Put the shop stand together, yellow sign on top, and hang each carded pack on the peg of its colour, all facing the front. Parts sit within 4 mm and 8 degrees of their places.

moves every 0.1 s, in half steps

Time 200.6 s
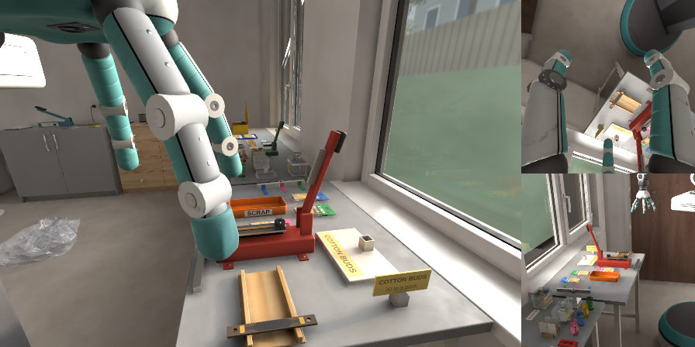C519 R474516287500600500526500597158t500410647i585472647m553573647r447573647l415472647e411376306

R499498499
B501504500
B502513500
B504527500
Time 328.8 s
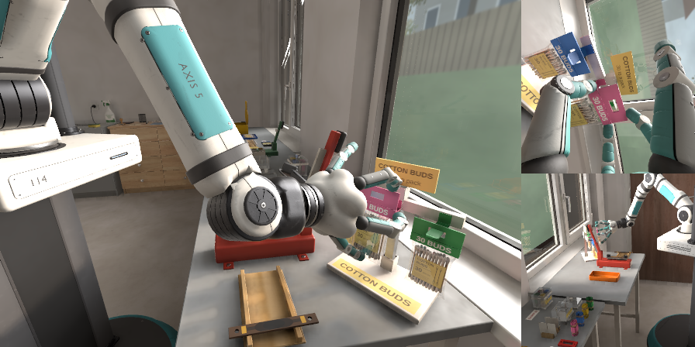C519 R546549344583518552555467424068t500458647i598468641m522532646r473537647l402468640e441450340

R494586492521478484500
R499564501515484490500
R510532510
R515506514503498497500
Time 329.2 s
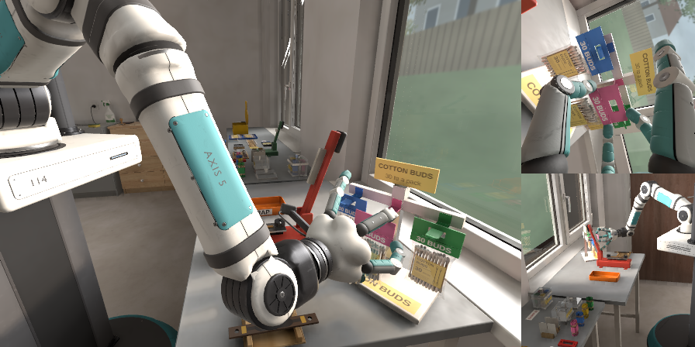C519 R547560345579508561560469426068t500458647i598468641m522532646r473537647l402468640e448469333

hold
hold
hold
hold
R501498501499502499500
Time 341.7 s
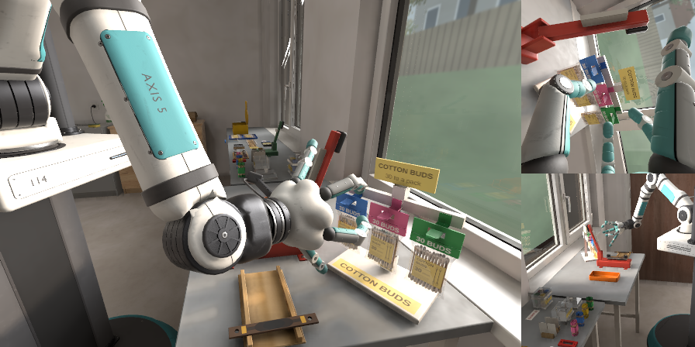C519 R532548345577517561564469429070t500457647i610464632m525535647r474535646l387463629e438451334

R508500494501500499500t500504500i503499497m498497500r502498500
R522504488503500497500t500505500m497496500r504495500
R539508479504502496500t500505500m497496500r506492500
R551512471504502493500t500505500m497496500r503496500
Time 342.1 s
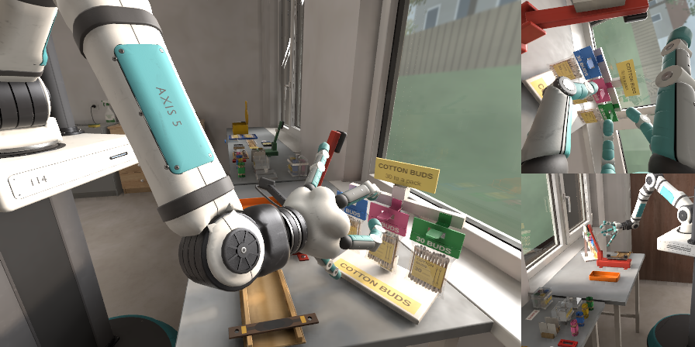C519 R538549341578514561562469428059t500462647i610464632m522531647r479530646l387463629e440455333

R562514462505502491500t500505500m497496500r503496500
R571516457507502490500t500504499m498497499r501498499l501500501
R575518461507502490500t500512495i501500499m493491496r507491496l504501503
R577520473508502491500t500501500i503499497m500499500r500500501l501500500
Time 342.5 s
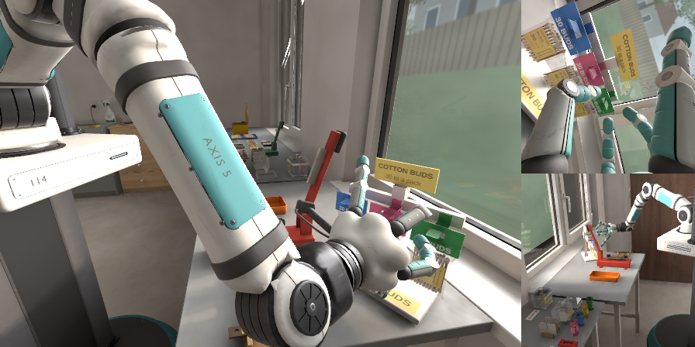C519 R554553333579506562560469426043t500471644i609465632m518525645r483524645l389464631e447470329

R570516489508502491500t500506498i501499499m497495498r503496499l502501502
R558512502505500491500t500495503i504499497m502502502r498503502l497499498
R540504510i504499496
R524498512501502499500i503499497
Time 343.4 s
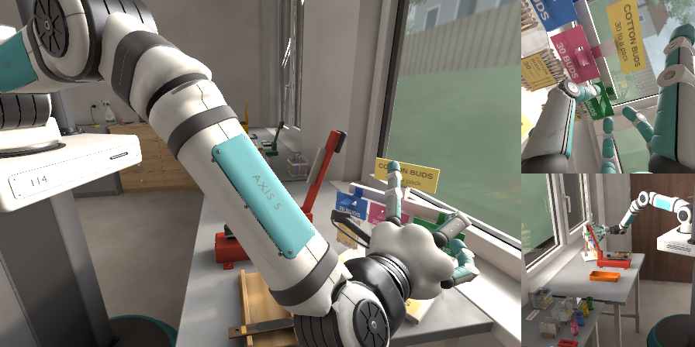C519 R567555334579500561558469425049t500467647i612464630m519526647r481526647l388464630e452485331

R509496505
R512498508
R509498508
hold
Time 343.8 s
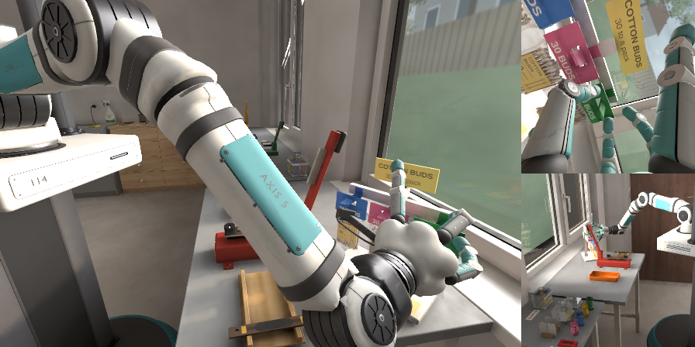C519 R569555336579500562558469425049t500467647i612464630m519526647r481526647l388464630e453486332

R499496501
hold
hold
hold
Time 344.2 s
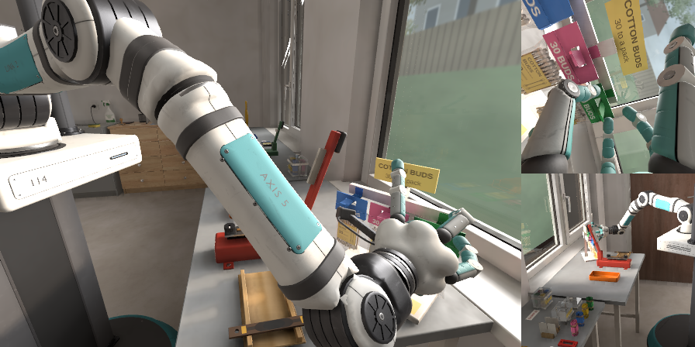C519 R569555336579500561558469425049t500467647i612464630m519526647r481526647l388464630e453486332

hold
hold
hold
hold
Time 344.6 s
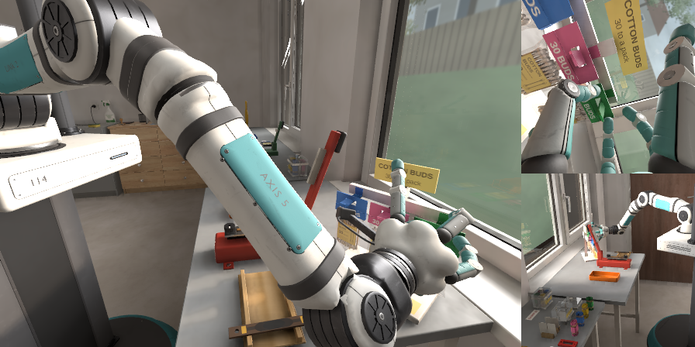C519 R569555336579500561558469425049t500467647i612464630m519526647r481526647l388464630e453486332

hold
R487498491
R474492481t500499500m501501500r499501500
R465468481499504504500t500495500m503504500r497504500
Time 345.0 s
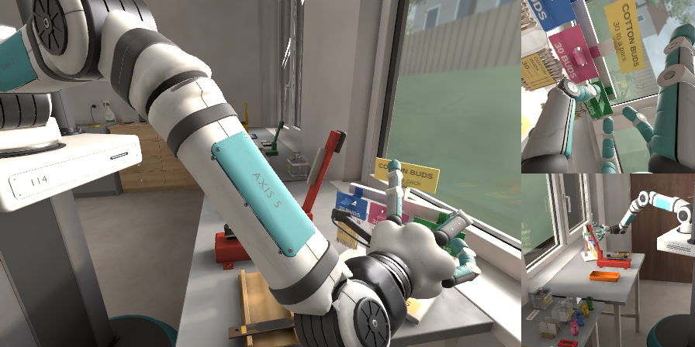C519 R566554333579501561558469425050t500466647i612464630m520527647r481527647l388464630e452484331

R460446487497506509500t500492500m505507500r495507500
R441450508495502512500t500491500m505508500r495507500
R419472528493498510500r496505500
R407490539492496509500m502503500
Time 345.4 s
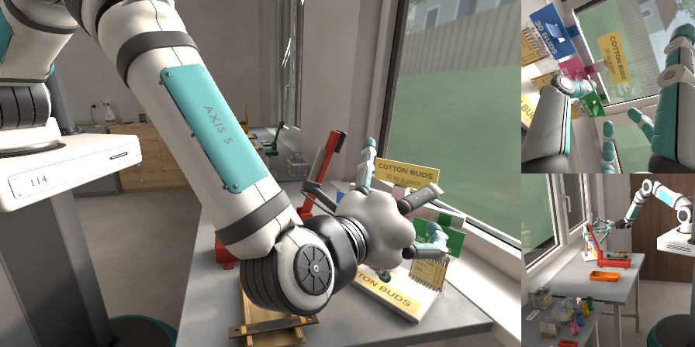C519 R552546336580509559559470425069t500457647i612464630m525534647r475534647l388464630e446465332

R405500540493496507500
R415504535493496507500
R427504531495496506500
R447502522494496503500
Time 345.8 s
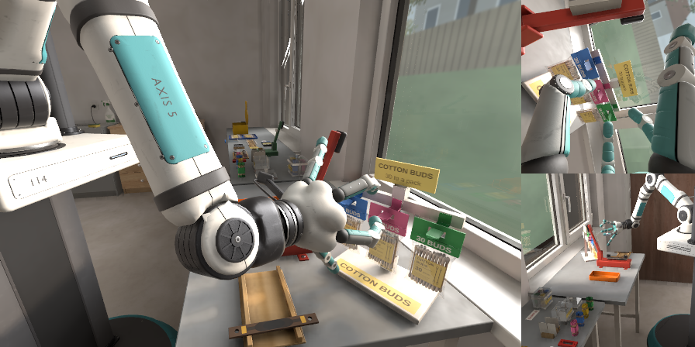C519 R535547343578516560562470427070t500457647i612464630m525535647r475535647l388464630e439453334

R465502514
R483500506499498501500
hold
hold
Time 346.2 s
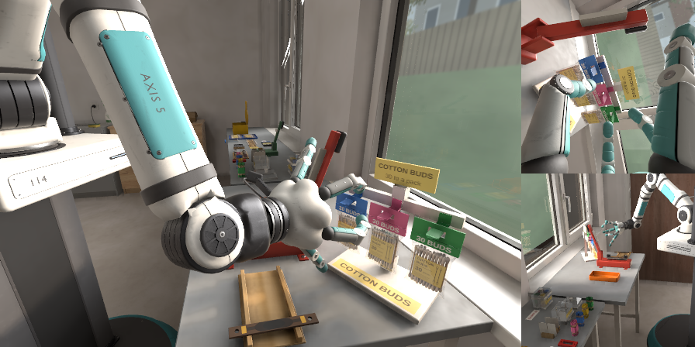C519 R532548345578517561563469428070t500457647i612464630m525535647r475535647l388464630e438450335

hold
hold
hold
hold
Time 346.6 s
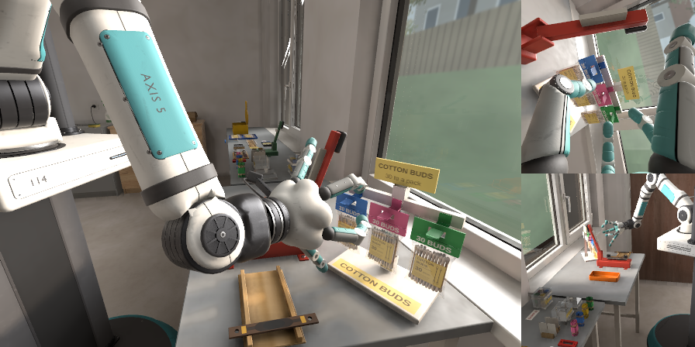C519 R532548345578517561563469429070t500457647i612464630m525535647r475535647l388464630e438450335

hold
hold
hold
hold
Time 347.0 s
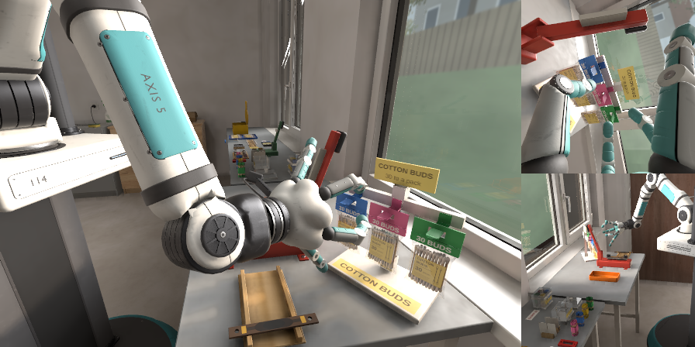C519 R532548345577517561563469429070t500457647i612464630m525535647r475535647l388464630e438450335

done
